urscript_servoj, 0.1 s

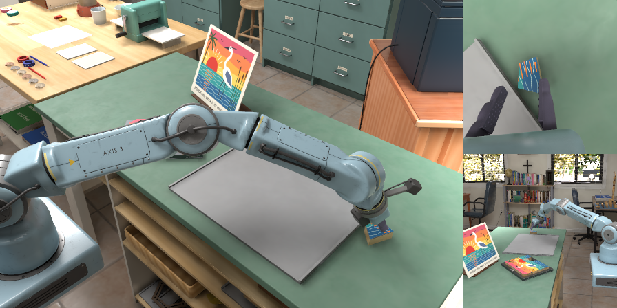R joints 35 71 -37 45 44 58 116, 627 -554 63, 45 -21 -87, -42 -91 0, 49. Torso joints 463. Base. Camera -91 -781 754, 58 56 -59, 69 -73 -1
servoj([0.6110, 1.2368, -0.6466, 0.7911, 0.7726, 1.0165, 2.0284])
rq_move(80)
set_torso([0.463])
set_base([0.000, 0.000, 0.0000])

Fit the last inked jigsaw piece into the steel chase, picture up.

servoj([0.6127, 1.2472, -0.6440, 0.7852, 0.7763, 1.0076, 2.0300])
set_base([0.000, 0.000, -0.0001])
